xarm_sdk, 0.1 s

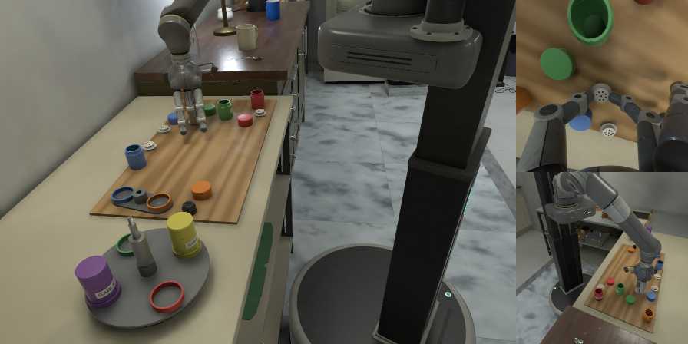R 648 77 41, 0 0 -100, -72 70 0, 24, tips 0 -26 176, 30 116 164, 0 22 177, -30 117 164. Base. Camera -182 800 533, 52 -64 -56, -81 -58 -8
arm.set_servo_cartesian([647.6, 76.8, 41.4, 179.7, -0.1, -134.4])
arm.set_gripper_position(134)
arm.move_thumb(0.0, -25.7, 175.5)
arm.move_index(30.3, 116.5, 163.9)
arm.move_middle(0.0, 21.6, 177.4)
arm.move_ring(-30.3, 116.6, 163.5)
base.move(0.0, 0.0, 0.0)

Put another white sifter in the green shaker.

arm.set_servo_cartesian([642.4, 70.0, 60.3, 179.7, -0.1, -136.2])
arm.set_gripper_position(51)
arm.move_thumb(0.0, -18.3, 173.0)
arm.move_index(30.3, 111.5, 166.8)
arm.move_middle(0.0, 11.6, 173.9)
arm.move_ring(-30.3, 109.5, 168.9)
